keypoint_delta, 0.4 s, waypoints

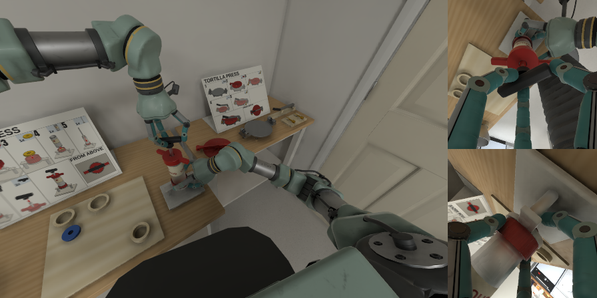R -156 522 368, -79 61 4, 25 38 -89, 61, tips 0 -33 146, 31 18 147, -37 27 148. L -168 309 365, 0 100 0, 99 0 16, 37, tips 0 48 147, 15 -6 148, -14 -6 148. Base. Camera 574, 0 69 72, 100 0 0

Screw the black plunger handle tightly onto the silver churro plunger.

R500500500503506486496495513t500516495i499501500m518484496 L501504500476501463522501536t500497500i485498494m510497494 B500499500
